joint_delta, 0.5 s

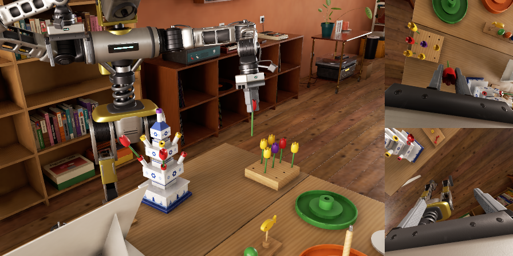R joints 129 59 -81 131 -45 106 -99, 240 -200 1237, 0 0 -100, 0 -100 0, 110. L joints 105 73 -105 103 86 -74 60, 471 374 1055, 28 -1 -96, 46 -88 14, 26. Torso joints 486. Base. Camera 1525 -210 1505, -87 29 -40, 33 94 -3

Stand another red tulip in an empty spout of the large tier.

R497502498504497497500500 L495464511748383502823474 T503
